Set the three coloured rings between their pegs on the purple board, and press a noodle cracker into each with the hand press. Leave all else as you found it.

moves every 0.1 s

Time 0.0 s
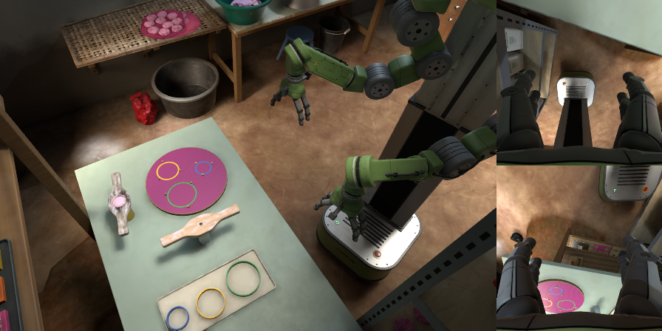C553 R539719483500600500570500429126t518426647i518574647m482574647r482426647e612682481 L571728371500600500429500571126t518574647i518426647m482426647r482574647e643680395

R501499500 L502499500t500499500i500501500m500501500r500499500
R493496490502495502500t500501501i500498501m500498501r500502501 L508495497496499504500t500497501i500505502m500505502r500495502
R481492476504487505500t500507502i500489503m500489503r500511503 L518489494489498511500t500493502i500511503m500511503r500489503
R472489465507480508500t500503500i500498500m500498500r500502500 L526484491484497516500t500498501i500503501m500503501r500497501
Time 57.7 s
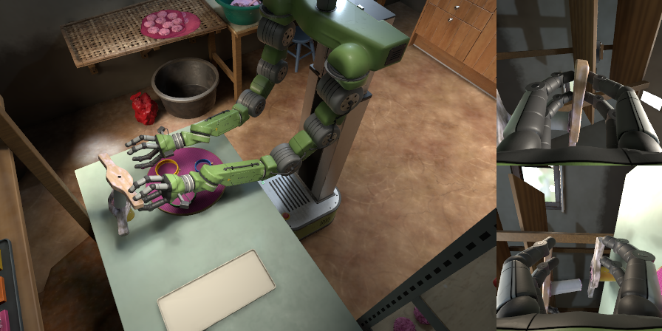C553 R398728431409500458499600503069t518457647i518543646m482542646r482458646e503741517 L416703375419467452525406521012t518515646i518487646m482485646r482512645e535740440

R507500487 L476498499509518492500
R502499501498499499500 L481500500509514491500
L478501497510513489500
R500499502500500500500 L472502492513512486500
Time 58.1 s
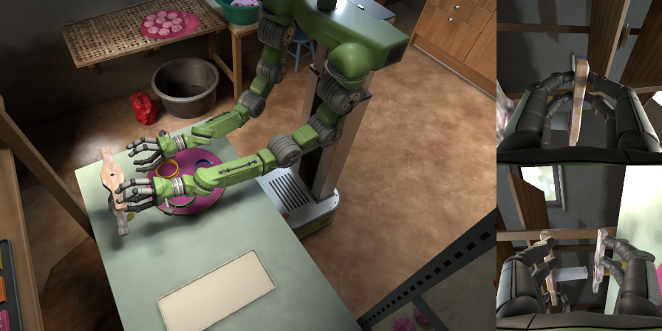C553 R399727430410500457500600499069t518457647i518543646m482542646r482458646e503741516 L405704374407485466514401505012t518515646i518487646m482485646r482512645e532721434

L469503489514511485500e474444477
L480501492510507489500e481468484
hold
hold
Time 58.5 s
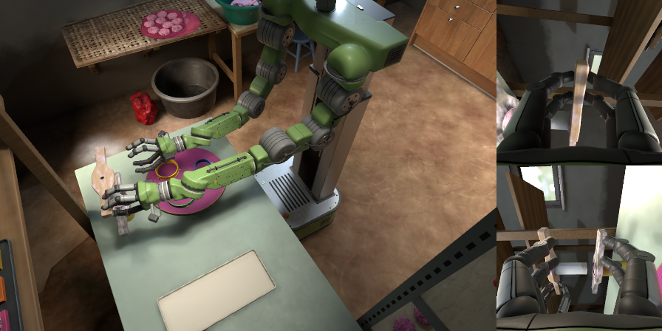C553 R398728429410500457500600500069t518457647i518543646m482542646r482458646e503741516 L398706371404501473501400493012t518515646i518487646m482485646r482512645e525706428

hold
hold
L500499500501500500500
R499500501
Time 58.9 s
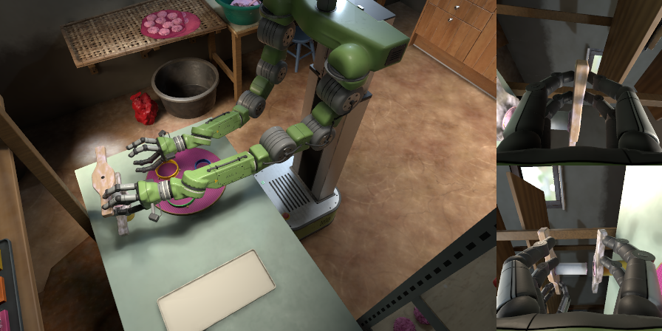C553 R398728430410500457500600500069t518457647i518543646m482542646r482458646e503741516 L398706371404501473501400493012t518515646i518487646m482485646r482512645e525705428

R499500502 Lt501475487i499531483m499535480r499473486
hold
hold
hold
hold
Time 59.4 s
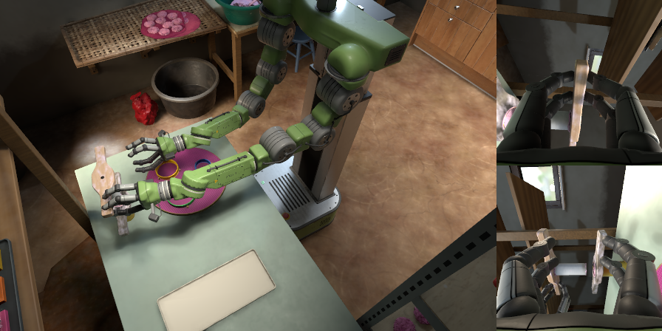C553 R398728430410500457500600500069t518457647i518543646m482542646r482458646e503741516 L398706371404501473501400493012t519515646i518487646m482485646r482512645e525705428

Rt500497501i500504501m500504501r500496501
Rt500481500i500519500m500519500r500481500
Rt500462494i500540494m500540494r500460494
Rt500453484i500547486m500547486r500453486
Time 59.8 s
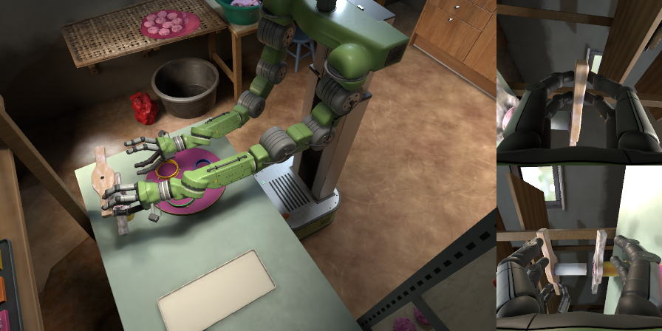C553 R398728430410500457500600500124t518429645i518570645m482569645r482430645e503741516 L398706371404501473501400493012t519515646i518487646m482485646r482512645e525705428

Rt500462481i500541482m500542482r500458482
Rt500478486
Rr500489492
Ri500504497m500503497
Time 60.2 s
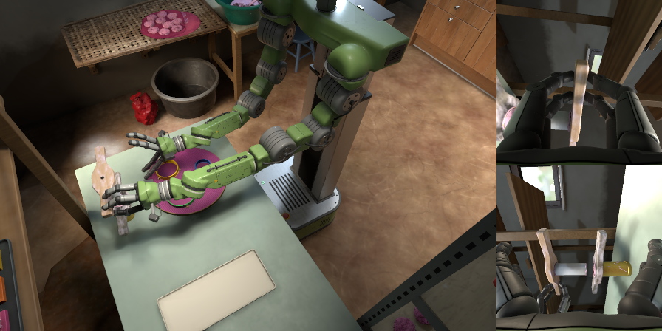C553 R398728430410500457500600500126t518400628i518601630m482602629r482398630e503741516 L398706371404501473501400493012t519515646i518487646m482485646r482512645e525705428

hold
Rt500500499
L502503503
Re499499499 L503509504e501513501
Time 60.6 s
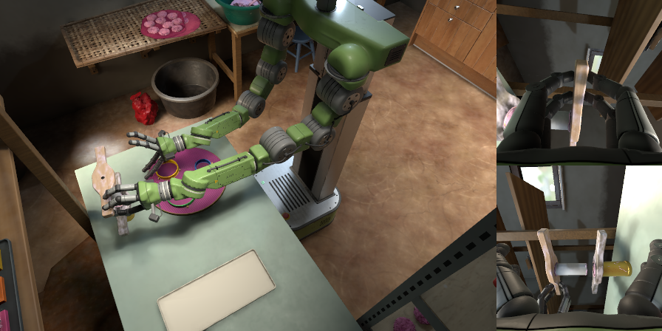C553 R398728430410500457500600500126t518399627i518602629m482602629r482398629e503741516 L398707371404501473501400493012t519515646i518487646m482485646r482512645e525706428

L503512504e501515501
L502509503501500501500e499512500
Re499500499 L501507502e499509500
L501507501
